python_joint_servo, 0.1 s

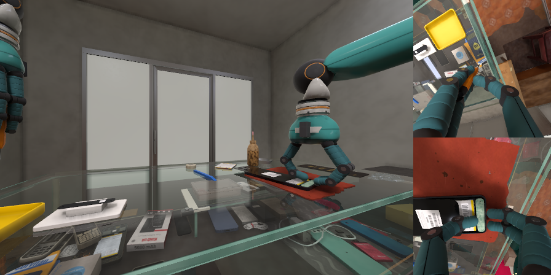R joints 115 95 -110 115 106 -75 -156, 385 -364 11, 0 1 -100, -98 -22 0, 13, tips 0 -15 129, 12 16 130, -12 16 130. L joints 113 49 -87 49 -67 102 85, 576 232 143, -6 -5 -100, 50 86 -7, 0, tips 0 -7 136, 12 -22 156, -12 -15 155. Torso joints 483. Base. Head -22 0. Camera 191 -34 112, 92 -38 0, -38 -92 0
right.servo_j([2.012, 1.650, -1.915, 2.008, 1.858, -1.312, -2.716])
right.gripper.move(0.013)
right.move_thumb(0.000, -0.015, 0.129)
right.move_index(0.012, 0.016, 0.130)
right.move_middle(-0.012, 0.016, 0.130)
left.servo_j([1.967, 0.850, -1.514, 0.854, -1.175, 1.784, 1.486])
left.gripper.move(0.000)
left.move_thumb(0.000, -0.007, 0.136)
left.move_index(0.012, -0.022, 0.156)
left.move_middle(-0.012, -0.015, 0.155)
torso.move(0.483)
base.move(0.000, 0.000, 0.000)
head.move(-0.391, 0.001)

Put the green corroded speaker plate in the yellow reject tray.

right.servo_j([2.007, 1.641, -1.914, 1.999, 1.858, -1.307, -2.716])
right.move_thumb(0.000, -0.015, 0.128)
right.move_index(0.012, 0.015, 0.130)
right.move_middle(-0.012, 0.015, 0.130)
left.servo_j([1.967, 0.850, -1.514, 0.856, -1.175, 1.783, 1.487])
left.move_thumb(0.000, -0.009, 0.136)
left.move_index(0.012, -0.018, 0.154)
left.move_middle(-0.012, -0.014, 0.155)
